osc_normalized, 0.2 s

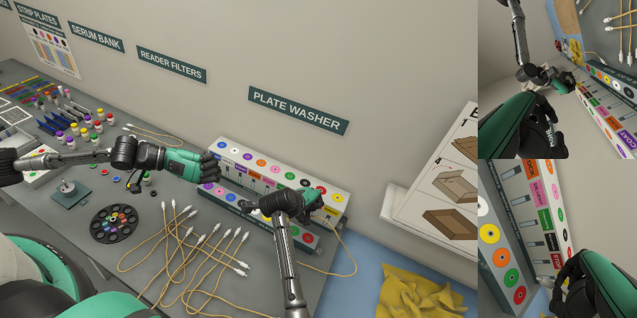R 557 -303 122, 15 -56 -82, 97 23 2, 0, tips 17 38 106, 19 51 108, 6 45 63, -10 43 56, -22 42 51. L 485 -31 240, 91 -24 -33, 25 97 -1, 6, tips 17 -32 106, 18 -62 108, 6 -44 74, -10 -40 66, -21 -39 59. Base. Camera 77 -306 754, 63 32 -70, 51 -86 7

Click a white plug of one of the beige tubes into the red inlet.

[-0.049, -0.075, -0.031, -0.308, -0.143, 0.413, 1.00, 0.000, 0.000, 0.000, 0.000, 0.000, 0.000, 0.000, 0.000, 0.000, 0.000, 0.000, 0.000, 0.000, 0.000, 0.000, 0.000, 0.000, 0.000, 0.000, 0.000, 0.000, 0.88, 0.000, 0.000, 0.000, 0.000, 0.000, 0.000, 0.000, 0.000, 0.000, 0.000, 0.000, 0.000, 0.000, 0.000, 0.000, 0.000, 0.000, 0.000]
